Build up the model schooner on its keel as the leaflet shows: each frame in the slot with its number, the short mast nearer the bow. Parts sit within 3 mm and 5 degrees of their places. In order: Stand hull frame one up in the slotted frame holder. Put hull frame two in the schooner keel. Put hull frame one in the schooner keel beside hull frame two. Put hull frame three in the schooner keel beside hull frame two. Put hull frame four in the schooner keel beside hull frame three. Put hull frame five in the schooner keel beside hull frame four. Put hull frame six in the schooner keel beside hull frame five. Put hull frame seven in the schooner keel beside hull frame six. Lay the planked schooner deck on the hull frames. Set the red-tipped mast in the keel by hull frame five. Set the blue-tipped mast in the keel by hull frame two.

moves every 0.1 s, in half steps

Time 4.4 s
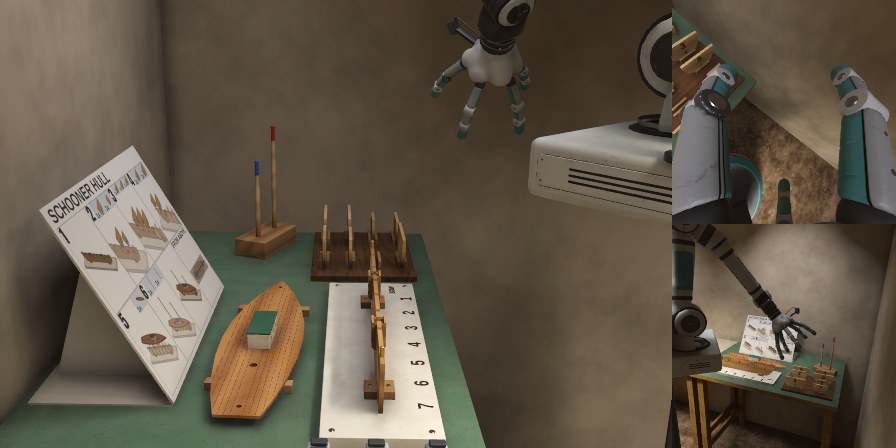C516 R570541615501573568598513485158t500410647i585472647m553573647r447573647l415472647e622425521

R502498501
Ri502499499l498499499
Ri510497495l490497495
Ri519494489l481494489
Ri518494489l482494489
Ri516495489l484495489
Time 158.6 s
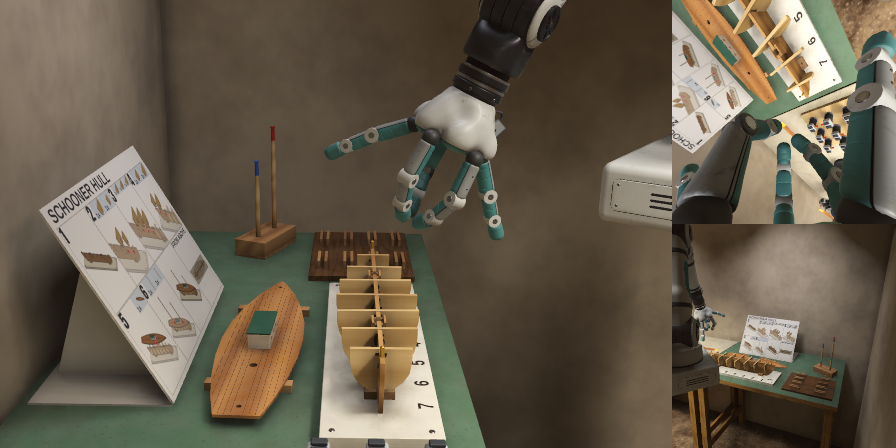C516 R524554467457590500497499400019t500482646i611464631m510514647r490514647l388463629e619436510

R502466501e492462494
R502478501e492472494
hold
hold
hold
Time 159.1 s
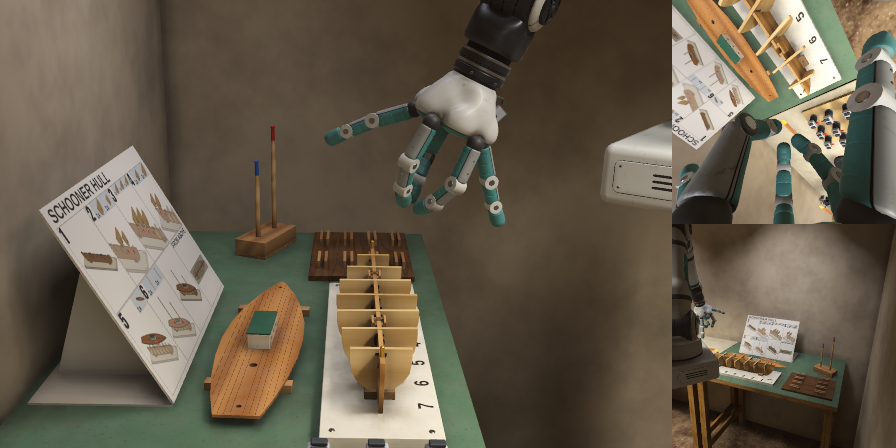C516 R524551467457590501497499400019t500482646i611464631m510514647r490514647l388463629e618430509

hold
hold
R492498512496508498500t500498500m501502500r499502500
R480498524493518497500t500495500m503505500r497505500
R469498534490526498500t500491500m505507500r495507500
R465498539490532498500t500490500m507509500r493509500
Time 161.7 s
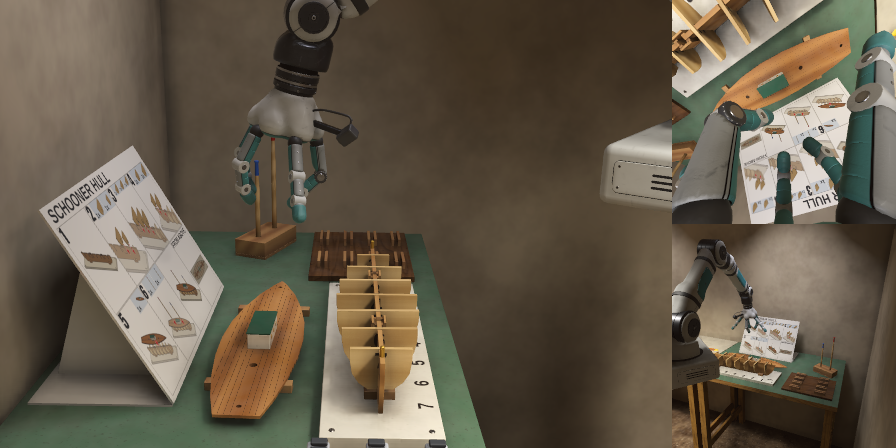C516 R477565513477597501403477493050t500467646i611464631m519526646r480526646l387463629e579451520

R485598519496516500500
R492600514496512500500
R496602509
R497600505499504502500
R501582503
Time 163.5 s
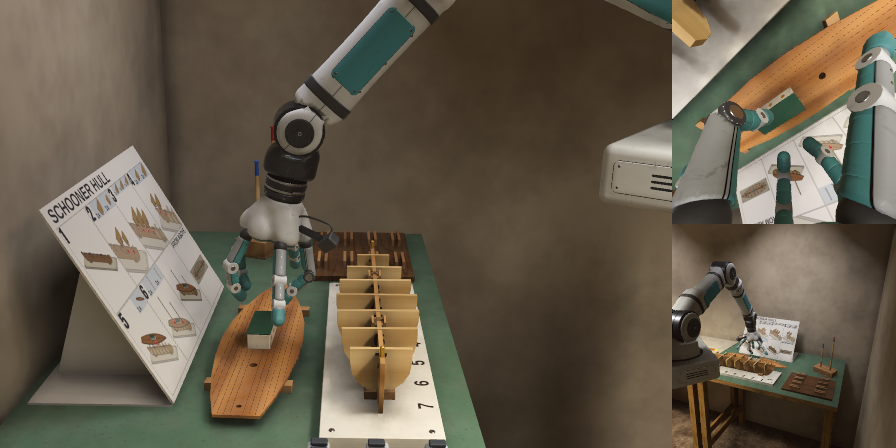C516 R474600517477597501403477504050t500467646i611464631m519526646r480526646l387463629e564471520

R502540501
R502550501500502500500
R502546501
R502538501
R502528501
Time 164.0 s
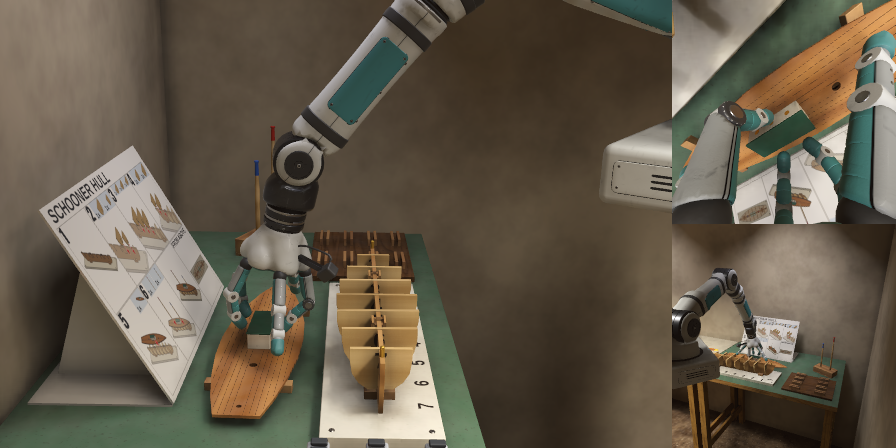C516 R473612517477597501403477505050t500467646i611464631m519526646r480526646l387463629e560479520

R504514500
R504502500
hold
Rt500501500m499499500r501499500
Rt500504500m497496500r503496500
hold
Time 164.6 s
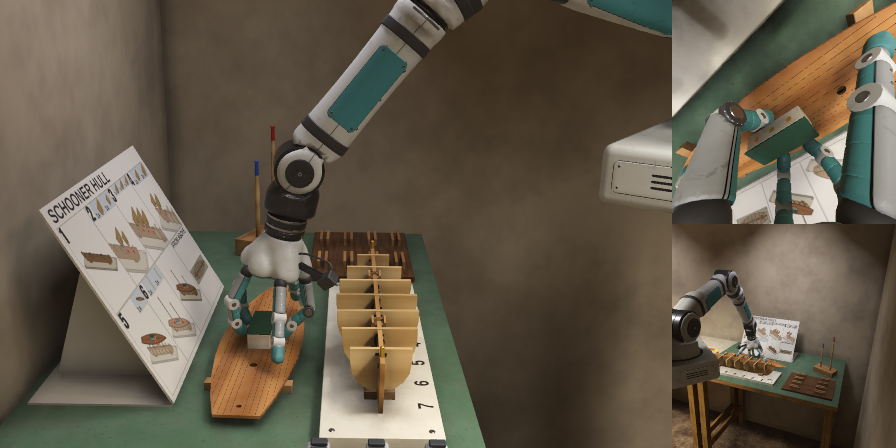C516 R474614517477597501403477505049t500467646i611464631m519526646r481526646l387463629e560480520

Rt500504500m497496500r503496500
Rt500504500m497496500r503496500
Rt500504500m497496500r503496500
Rt500502500m497496500r503496500
Rt500504498m497496498r503496498l500500501
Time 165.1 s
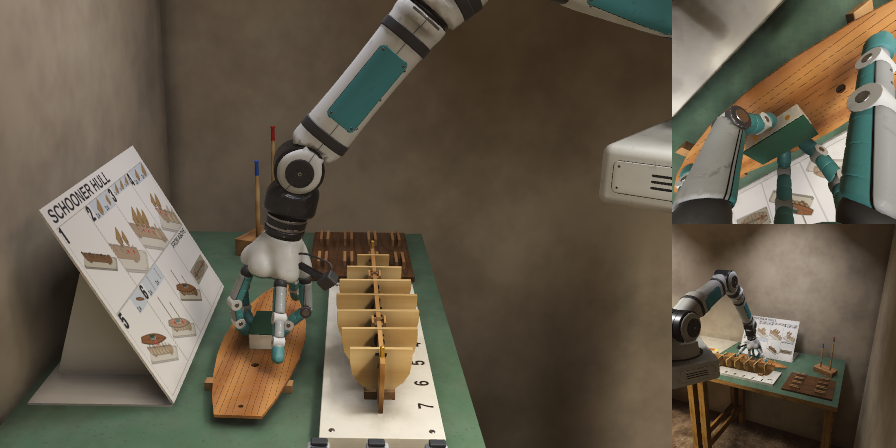C516 R474614517477597501403477505037t500472647i611464631m515521647r485521647l387463629e560480520

Rt500514493i499501501m493489493r507489493l503501503
Rt500523487i496501503m488483488r512483488l506502505
Rt500525485i493502506m489482488r511482488l506502505
Ri494502505l506502505
Ri496502503m493482490r507482490l506502505
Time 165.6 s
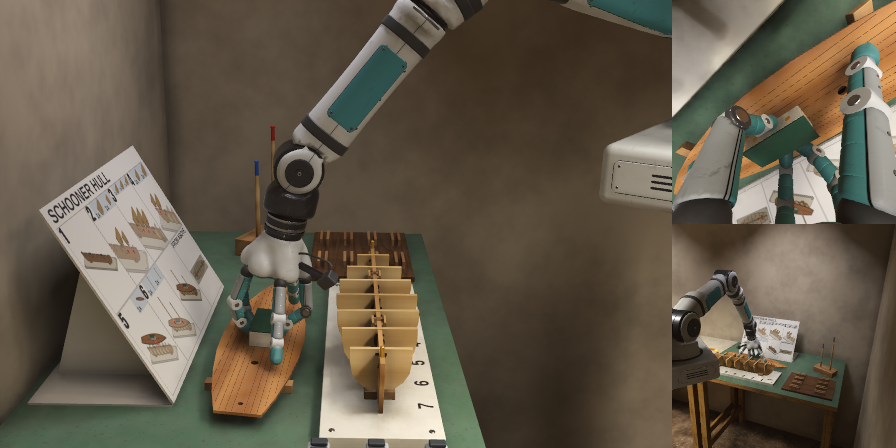C516 R474614517478597501403478505030t500475645i603466637m510519644r489519644l394465635e560481520

Ri497501502m494482491r506482491l506502505
Ri497501502l506502504
R502492501i496501502m495481491r505481491l506502504
R502472501i496501503m495481490r505481490l506502504
R502446501i496501502l507502504
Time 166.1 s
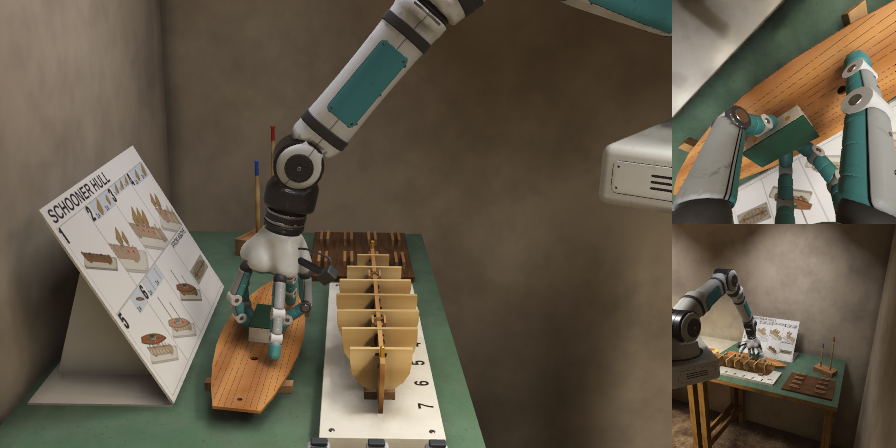C516 R473612517478597501403477505030t500475645i598468641m511519645r489519645l402468641e561479520

R503428499i496501502m496481490r504481490
R506422501i499500500
R521422498i498501501m497480490r503480490l504502502
R537426497499498497500i497501502
R561440493
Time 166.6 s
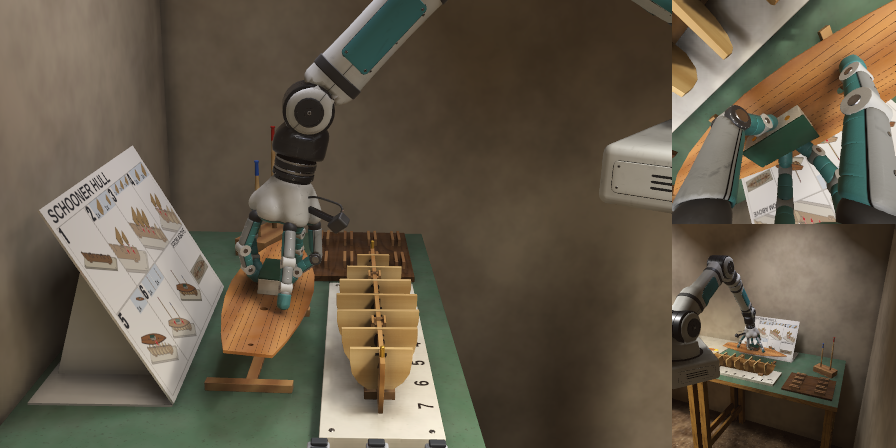C516 R479592516478598501403478504030t500474645i594469643m511518645r489519645l409471645e568465520

R582456489500498496500
R596472487500496496500
R601482487500496496500m498480491r502480491l501500500
R604492488501498494500
R604496488501498494500
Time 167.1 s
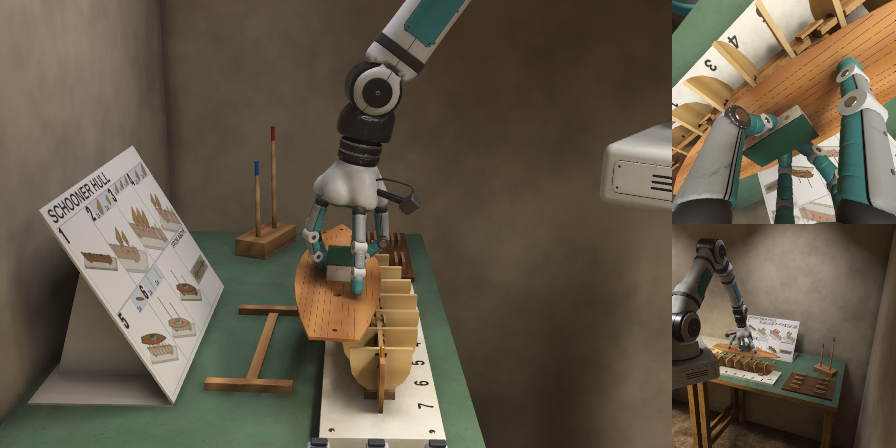C516 R504587513482598500402482502030t500474645i592470644m511518645r489518645l411471645e582449519

R588498490500496496500i501500499m499480491r501481491
R568496491500498496500
R537498497
Ri498501501m500481491r500481491
R502498501
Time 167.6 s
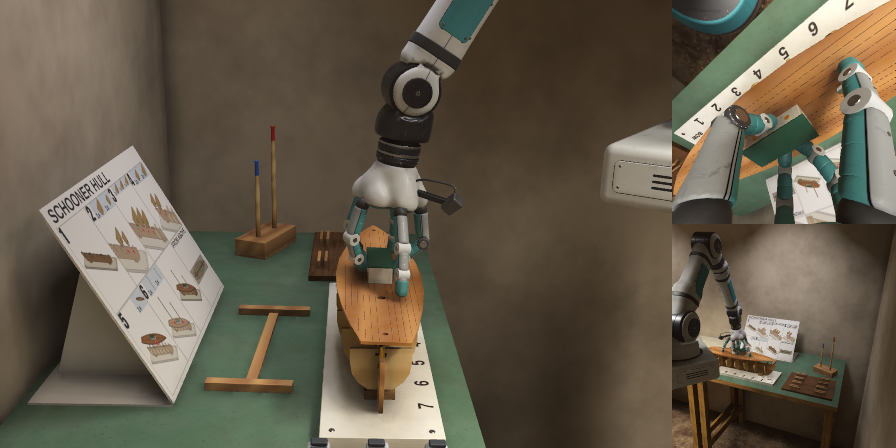C516 R516587511484599500401484501030t500474645i592470644m511518645r489518645l411471645e588444519

Rm501481492r499481492
hold
R502502501499500497500
R500508500i499500500m502481492r498481492
R500510500499500497500
R500510500499500497500
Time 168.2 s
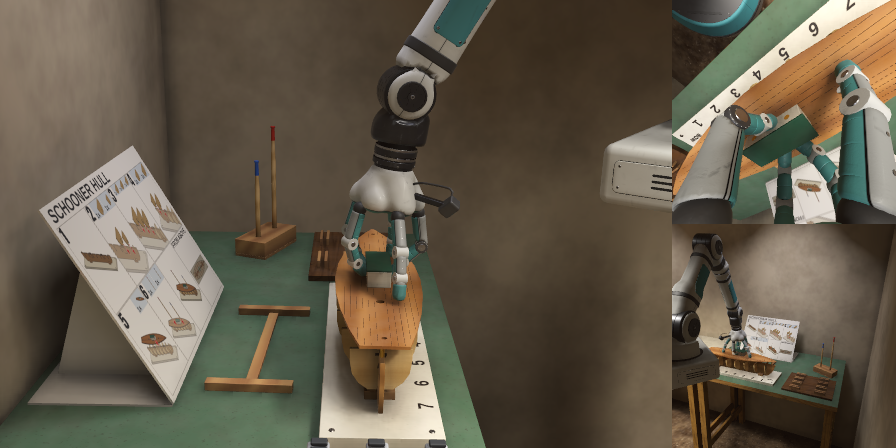C516 R515589511486599500401486501030t500473645i590471645m512517645r488518645l411471645e586445519

R502510501t500526485i499500500m503481492r497481492
R502510501
R502508501
R502508501
R502508501m504481493r496481493
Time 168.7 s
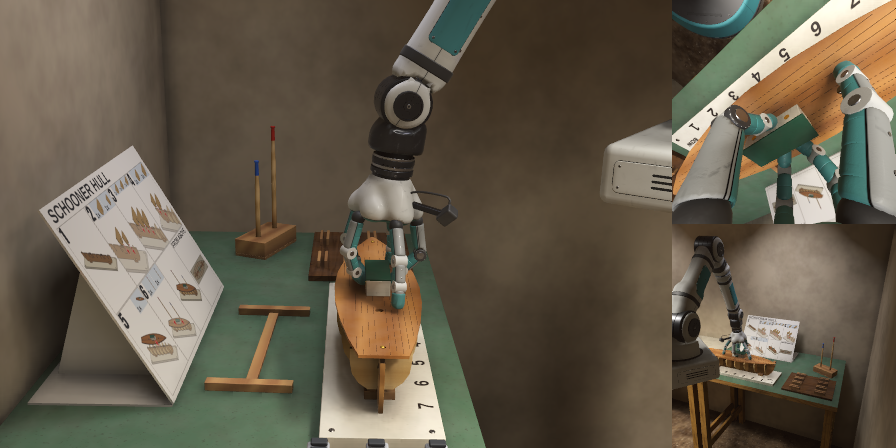C516 R515592511487599499401487501030t500473646i589471645m512517645r488517645l411471645e584447518

R502508501
R504506500
R504500500
Rm505480492r495481492
hold
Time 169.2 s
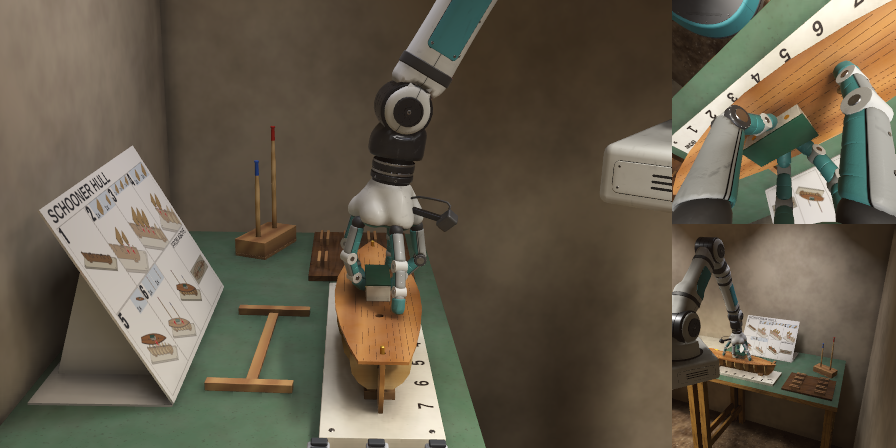C516 R515593511487599499401487501030t500473645i589471645m512517645r487517645l411471645e583448518

R502498501t500520489m500486494r500487494
Rt500507497m501495499r499495499
Rt500499500m500501500r500501500
hold
Rm501501500r499501500
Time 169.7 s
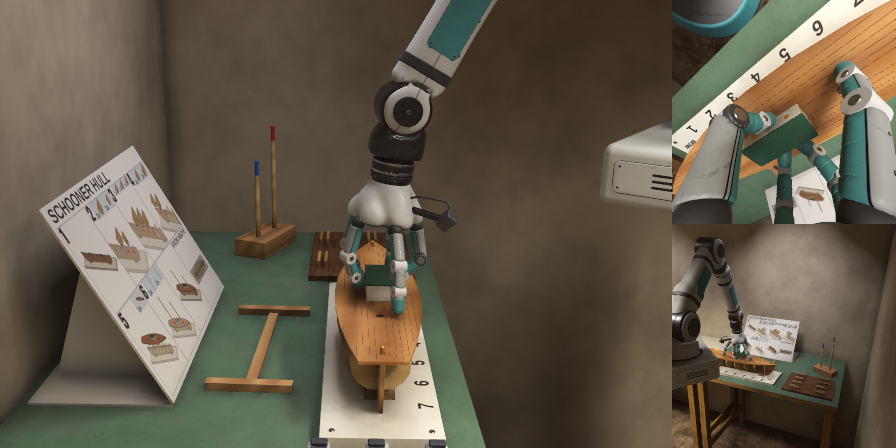C516 R515593511487599499401487501034t500471646i589471645m513519645r487519645l411471645e583448518

Rt500500499
Rt500498500m503502500r497502500
Rt500497500m503502500r497502500
hold
Ri508497496m503503500r497504500l492497496
R503496499i513496493m503504501r497504501l487496493
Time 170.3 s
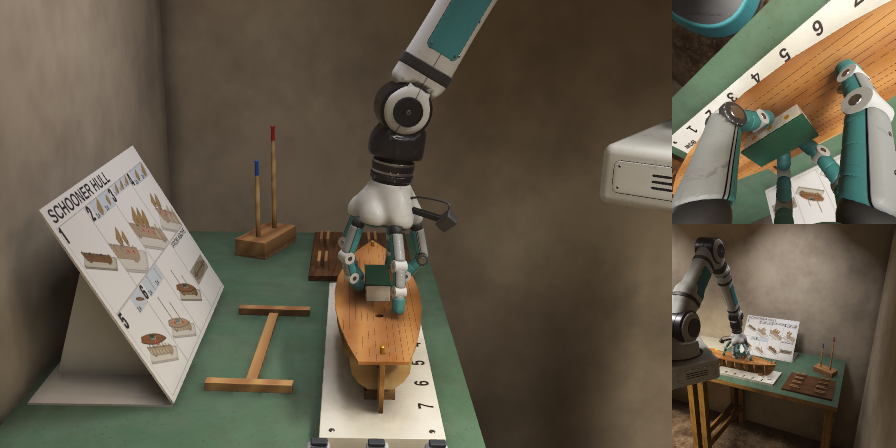C516 R515594511487599499401487501041t500468646i590471645m516522646r484522645l409471644e583448518

R503482499i513496492l487496492
R502464501t500500501i513496491m502503501l487496491
R504446502i511496492r499501501l489496492
R504438502l492497494
R504446502i506498495l495498495
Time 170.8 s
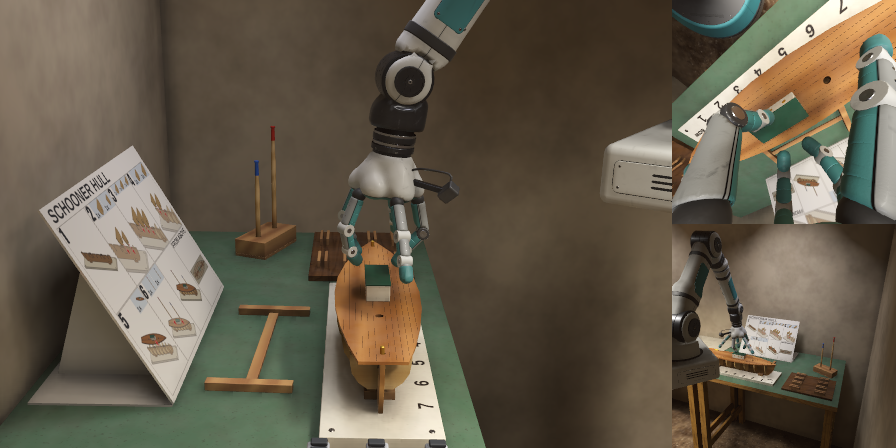C516 R515582511486599499401486501048t500468647i610464632m519525647r481525647l389464631e589443519

R502460501r500501500
R503478499l498499498
Ri502500499l498499498
Ri501500499
Rl498500498
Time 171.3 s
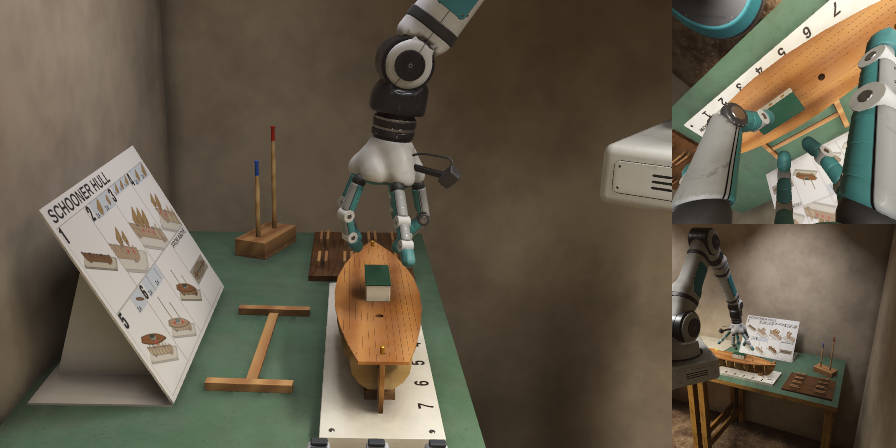C516 R515578511487599499401487501048t500468647i612464630m519526647r481526647l389463631e592441519

hold
Ri503499497
hold
R504500502
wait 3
Rt500497501i501500499m502503501r498502501l501500501
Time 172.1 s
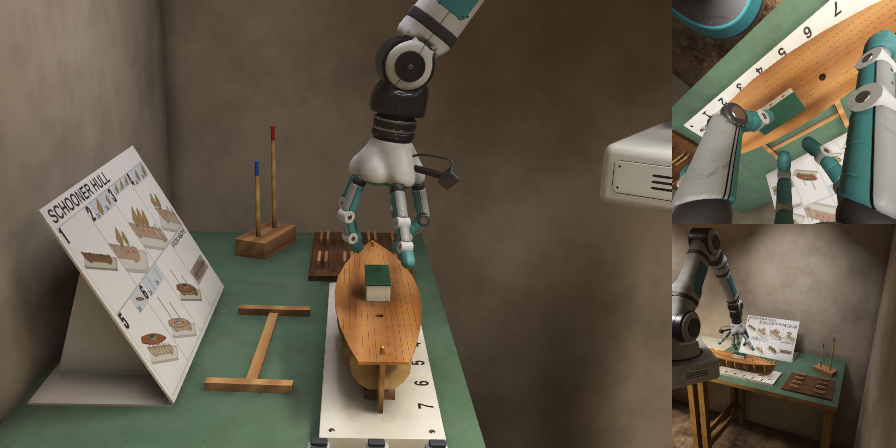C516 R515579511487599499401487501048t500468647i612464630m519526647r481526647l387464629e592441519

Rt500483504i494502504m510514504r490513504l507502506
Rt500465505i484505512m522530505r478530505l517505513
Rt500455500i478507513m529540500r471539500l523508515
Rt500462497i482506510m525535496r475535496l521507512
Rt500476495
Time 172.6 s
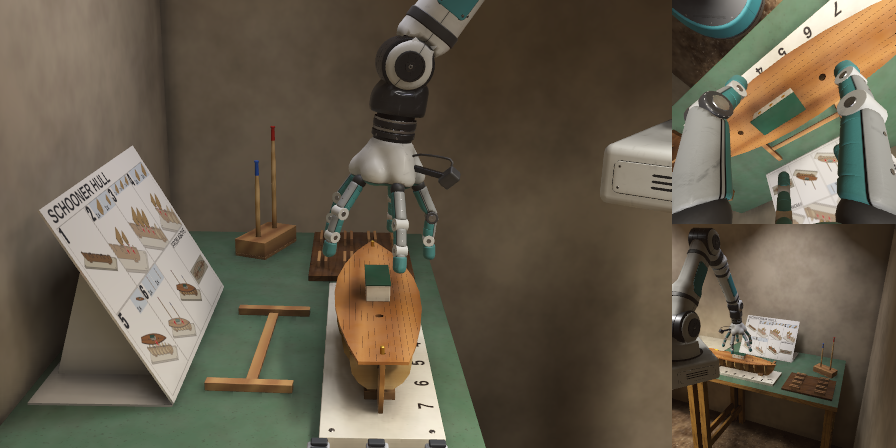C516 R515579511487599499401487501150t500418649i588472646m549567649r451567649l411471645e592441519

Rt500486496i496501501
R502498501
Rr499501499
Rt500501500
R502484505t500510501i497501500m498497500r502497500l504501501
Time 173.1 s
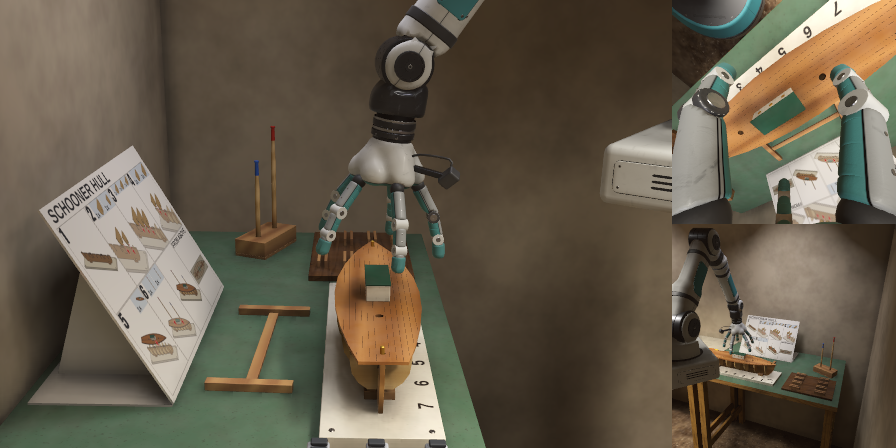C516 R515579512487599499401487501158t500410646i585472647m553573647r447573647l414472646e592441519

R500460513500496500500t500513501i494502500m496494500r504494500l507502500
R495450535500490500500t500512500i491503500m494492500r506492500l510503500
R491460562501484498500t500508499i490503499m494492499r506492499l510503499
R487478580502480496500t500505499i490503499m494492499r506492499l510503499
R484490587503476499500t500504500i490503500m494492500r506492500l510503500
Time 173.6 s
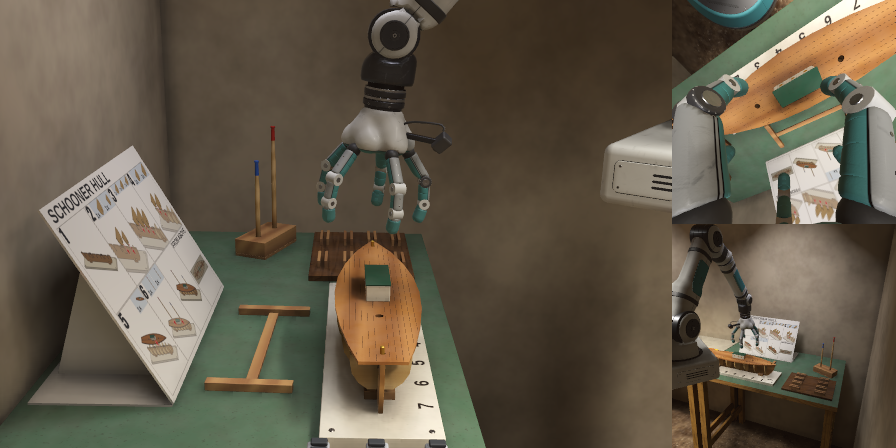C516 R513570526488599498401488488133t500426646i571477646m544560647r456560647l429477646e596438525

R484498587503476499500t500504500i490503500m494492500r506491500l510503500
R484498587503476497500t500505500i489504500m494491500r506491500l510504500
R487498586505476498500t500507500i489504500m493491500r507491500l511504500
R487498586504476500500t500508500i489504500m493491500r507491500l511504500
R487498586503476499500t500508500i489504500m493491500r507490500l511503500
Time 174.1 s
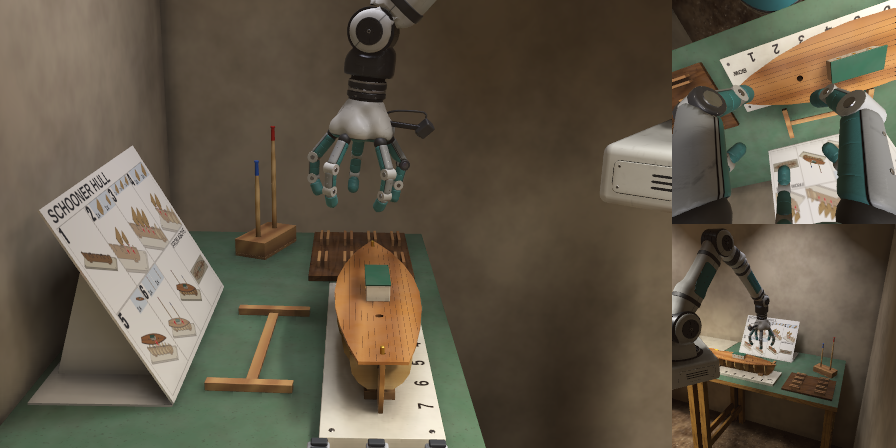C516 R508570549490599499407490465105t500435647i555482647m534548647r466547647l445482646e592442534

R484498587503478499500t500508500i489504500m493491500r507490500l511503500
R487498582503480499500t500508500i489504500m493490500r507490500l512504500
R490498570504482500500t500508500i489503500m493490500r507490500l511504500
R494498548503486499500t500509500i489503500m493490500r507490500l511504500
R497496521t500510500i488503500m493490500r507490500l511504500
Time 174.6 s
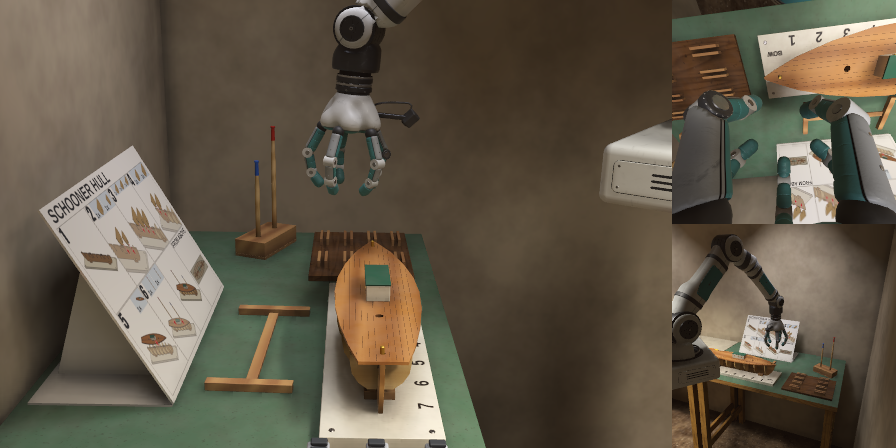C516 R504570566492600499413492451077t500446647i541487647m525535647r475534647l459487647e588446542

Rt500511500i489504500m493490500r507491500l511504500
Rt500511500i489504500m493490500r507491500l512504500
Rt500511500i489504500m493490500r507490500l512503500
Rt500511500i495502500m496495500r503495500l505501500
Rt500511500i495502500m496495500r503495500l505501500 B505499500
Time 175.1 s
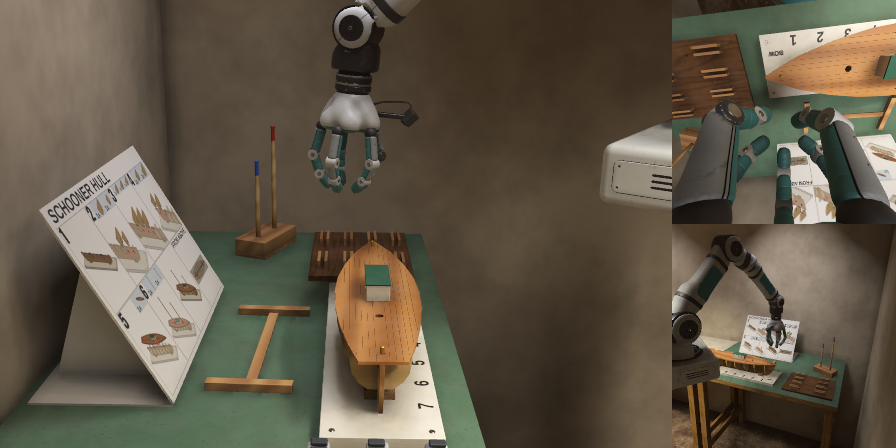C516 R504570566492600499413492451042t500465647i526492647m515521647r484521647l475492647e588446542

Rt500512500i496501500l503501500 B514498500
R501500503t500505500i497501499m498496499r503497499l503501499 B525497500
R499502506500500500500t500509496i485505493m491487493r509487493l515505493 B535495501
Rt500502500i499500500m500500499r501500500l501501500 B541494501
R501500503t500501500i499500500m499499500r501499500l501500500 B544494501
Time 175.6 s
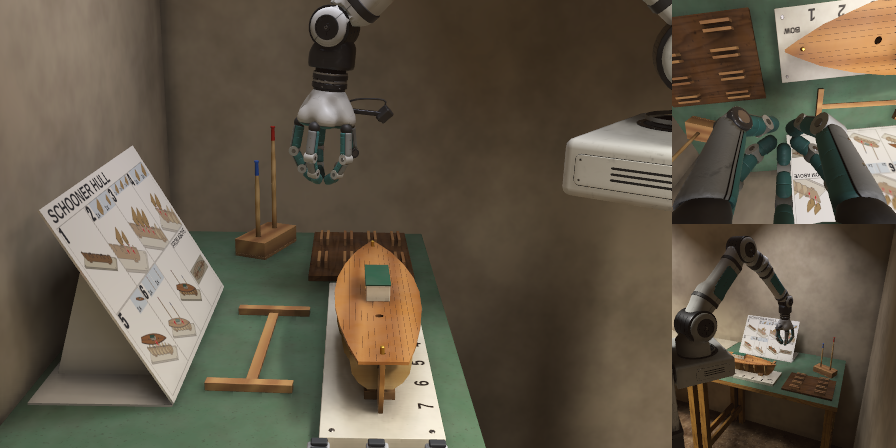C516 R493570578492600499413492451023t500476645i517494644m510514644r490514645l483494644e578446552

Rt500507497i493502496m495494496r505494496l507502496 B544494500
Rt500500501i503499502m502503502r498503502l497499502 B542494500
Rt500501500i498500500m500500499r500499500l501501500 B536495500
Rt500497502i507498503m505507503r495507503l493498503 B527496501
Rt500499501m503504502 B517498500
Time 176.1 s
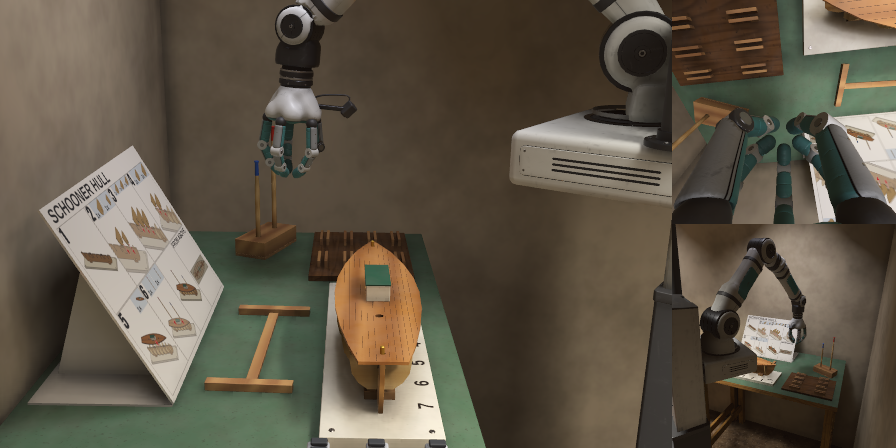C516 R480570591492600499414492450024t500478646i518494645m511515645r489515645l482494645e563446567

hold
Ri502499501l498499501
hold
hold
hold
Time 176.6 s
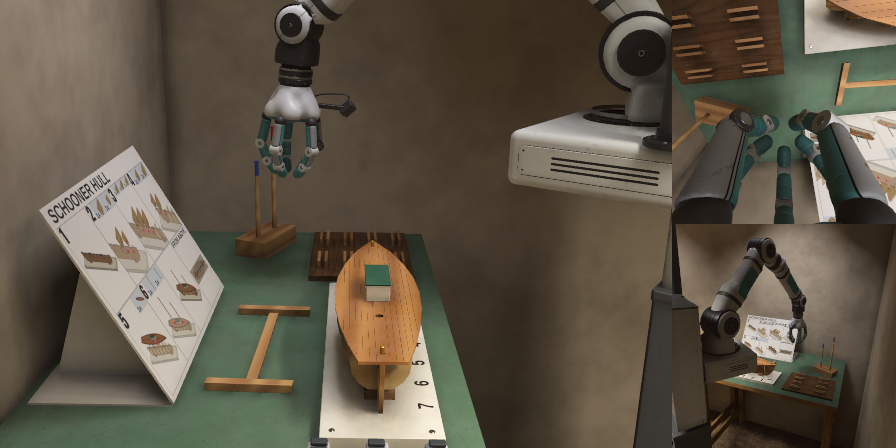C516 R479570592492600499413492450030t500477647i522493647m513518647r487519646l478493647e562446568

R501472503
R502440505500498500500
R500424520502494501500
R496428538502490501500
R489442559501484498500
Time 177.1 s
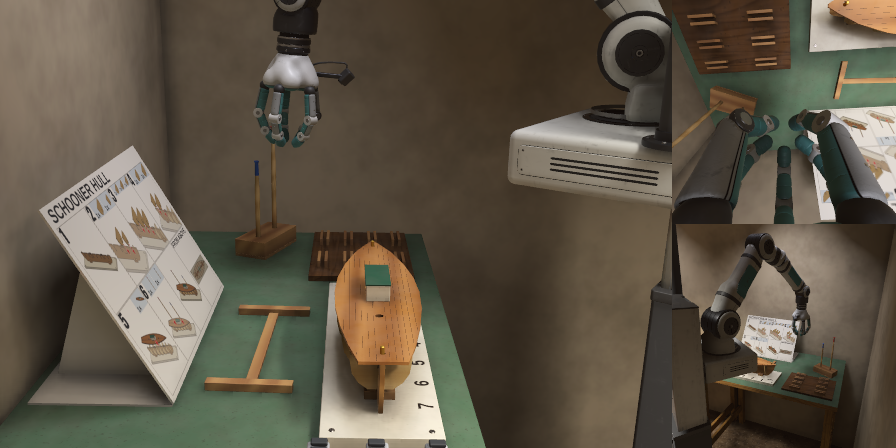C516 R478555597491600500416493446030t500477647i522493647m513518647r487519646l478493647e567443568

R485458575502480496500
R485474581503478497500
R486482584503478499500
R487488586503478499500
R487494586503476499500
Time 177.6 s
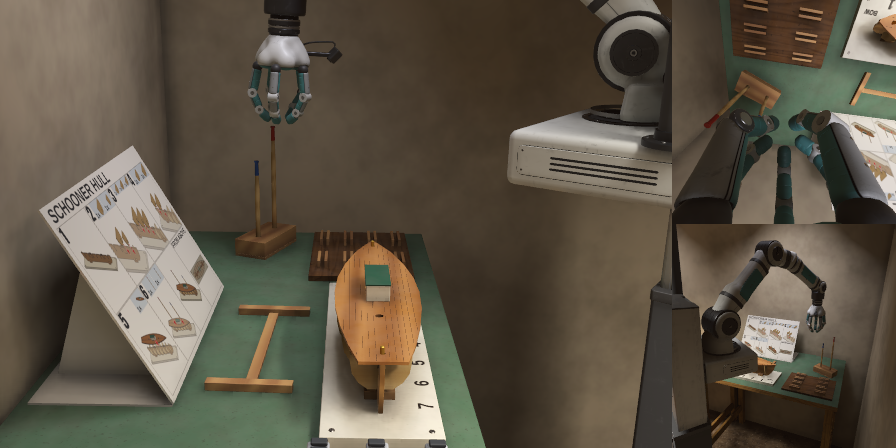C516 R473550617494600500428495431030t500477647i522493647m513518647r487519646l478493647e563448576

R485498586505476498500
R485498586505476498500
R484498587504478500500
R486500584503478499500
R491510568503482499500
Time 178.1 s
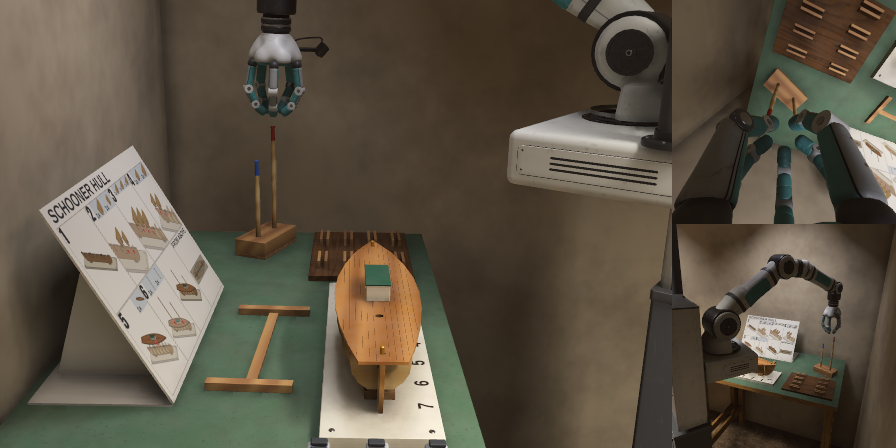C516 R468550642496600502446499416030t500477647i522493647m513518647r487519646l478493647e556461588

R493520549503486499500
R497514525
hold
hold
hold
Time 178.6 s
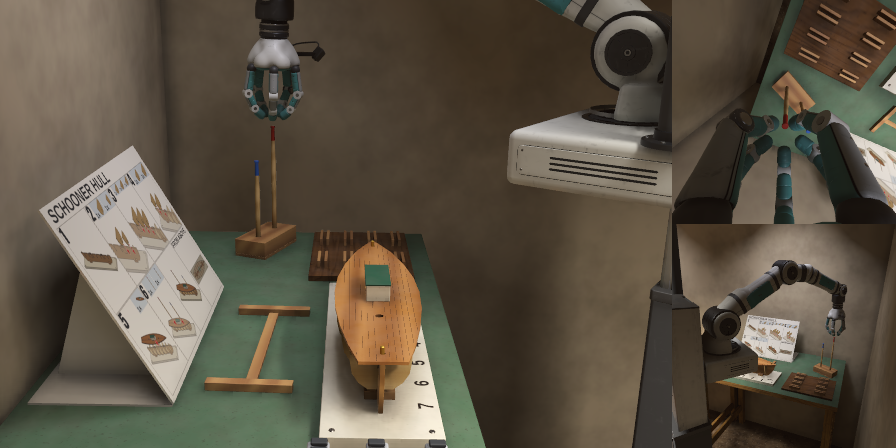C516 R467553647496600502449500414030t500477647i522493647m513518647r487519646l478493647e554467591

hold
hold
R502516501
R502536501
R504548500
R504548500
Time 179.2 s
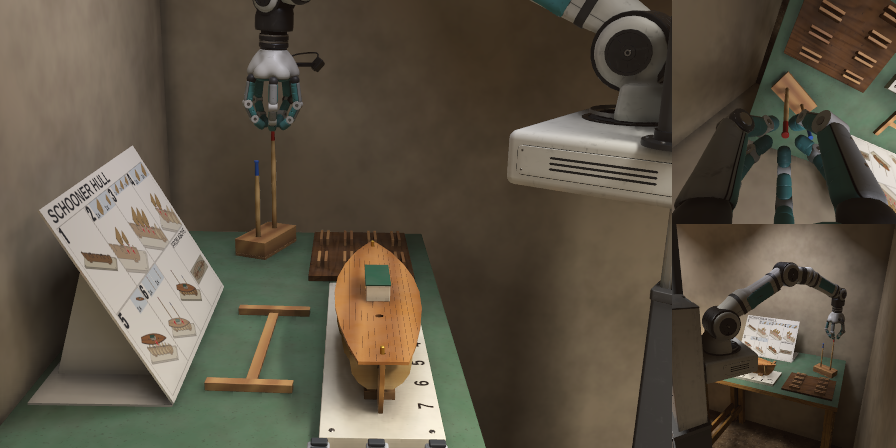C516 R467558647496600502449500414030t500477647i522493647m513518647r487519646l478493647e552469592

R504554500
R503558499
R503558499
R504554500
R504544502
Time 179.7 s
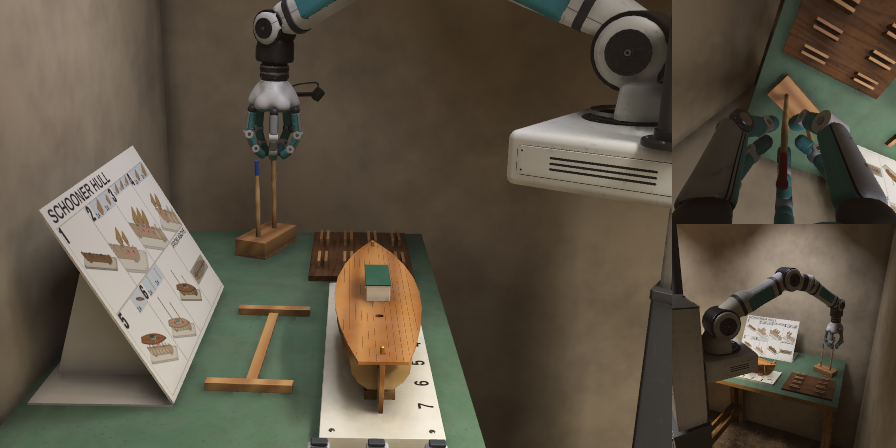C516 R467573647496600502449500414030t500477647i522493647m513518647r487519646l478493647e550474594

R504532500
R503514499
R503504499
hold
Rt500503500i497501500m498497500r502498500l503501500
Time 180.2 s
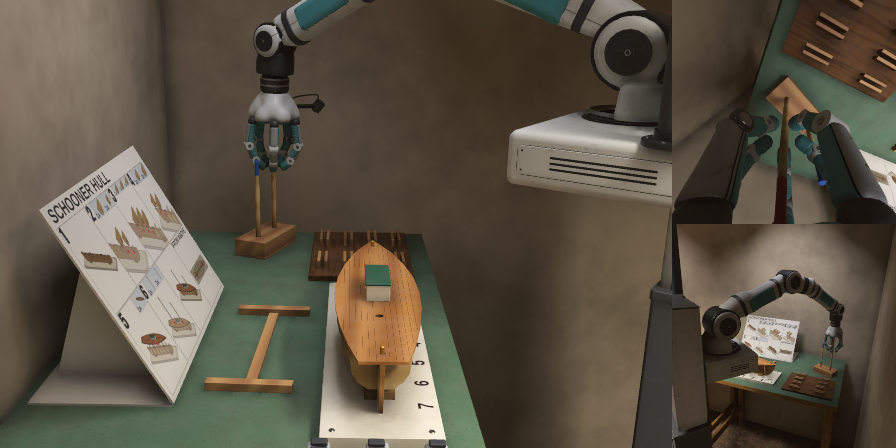C516 R467579647496600502449500414030t500477647i522493647m513518647r487519646l478493647e549477594

Rt500505500i495502500m497496500r502496500l505502500
Rt500505500m497496500r502496500
Rt500505500i495502500m497496500r503496500l505502500
Rt500505500i495502500m497496500r503496500l505502500
Rt500505500i495502500m497496500r503496500l505502500
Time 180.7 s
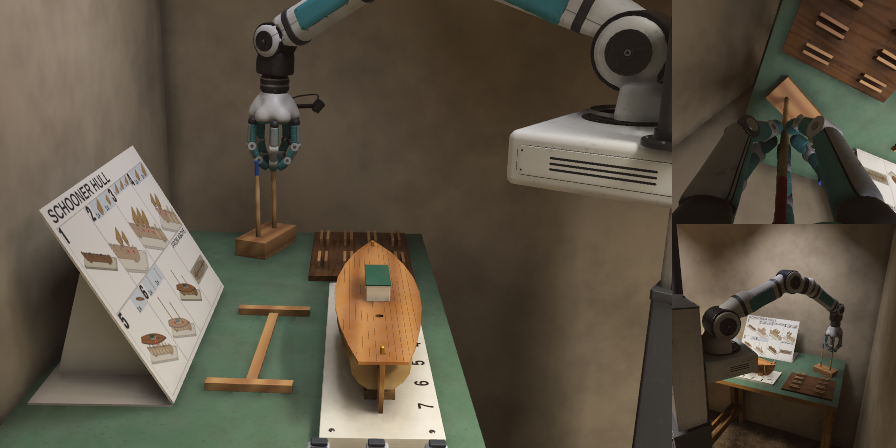C516 R467579647496600502449500414016t500485647i515495647m509513647r490513647l485495647e549477594

Rt500505500i494502500m497495500r503496500l506502500
Rt500505500i494502500m497495500r503496500l506502500
Rt500505500i494502500m497495500r503496500l506502500
Ri493502501m499498499r503495500l504501500
Rt500500499i498500498r503496499l502500498
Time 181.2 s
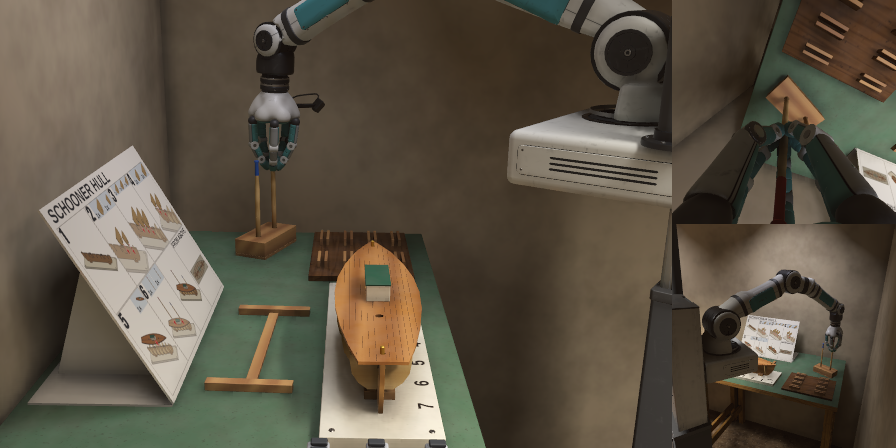C516 R467579647496600503449500414008t500489648i511497650m507510648r493510648l489497649e549476594

Rt500508495i487504491m492489492r507491493l513504492
Rt500515491i478507483m486481486r512484486l522507485
Rt500520487i472510478m483477480r515479480l527509479
Rt500519488i473509479m484478481r515480482l527509480
Rt500518488l526508480
Rl526508481
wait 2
